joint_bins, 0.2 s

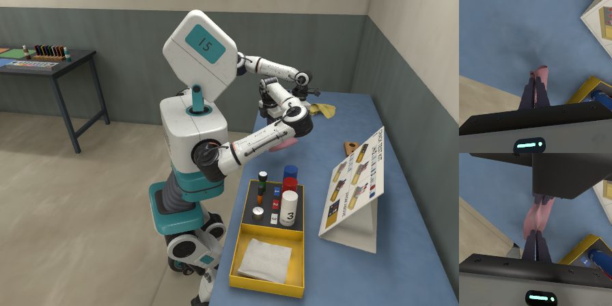R joints 115 11 -92 97 -72 89 -99, 401 19 146, 12 1 -99, 9 -100 0, 4. L joints 123 3 -122 61 -40 89 51, 493 27 147, -16 -1 -99, 9 -100 0, 6. Torso joints 280. Base. Camera -168 -1048 888, 27 78 -57, 94 -33 -1

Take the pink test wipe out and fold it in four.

121 127 122 134 120 120 134 12 126 130 120 139 129 114 128 14 128 128 128 128
